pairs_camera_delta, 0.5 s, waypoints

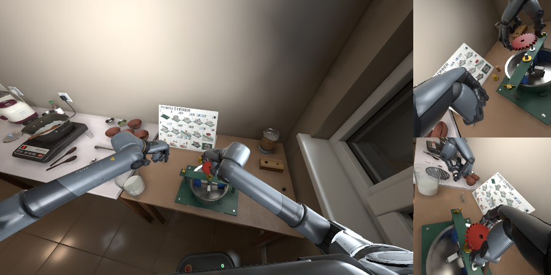R 15 139 651, -10 73 68, -50 -63 59, 67, tips 16 4 124, 27 87 125, 6 88 125, -14 43 56. L -203 104 665, 1 70 72, -59 58 -56, 0, tips 24 -44 81, 23 -47 123, 6 -43 75, -13 -40 67. Base. Head -4 46. Camera 799, 0 -69 -72

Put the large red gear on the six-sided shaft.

R: position x=+0 y=+25 z=+25 rotation rx=+0.6 ry=+1.3 rz=+0.3 grip=-15 thumb thumb_x=+1 thumb_y=+16 thumb_z=+0 index index_x=+0 index_y=-9 index_z=+0 middle middle_x=-1 middle_y=-7 middle_z=-1 ring ring_x=+0 ring_y=+0 ring_z=+0 | L: position x=+0 y=+0 z=+0 thumb thumb_x=+0 thumb_y=+0 thumb_z=+0 index index_x=+0 index_y=+0 index_z=+0 middle middle_x=+0 middle_y=+0 middle_z=+0 ring ring_x=+0 ring_y=+0 ring_z=+0 | base forward=+0 left=+0 turn_left=+0.0
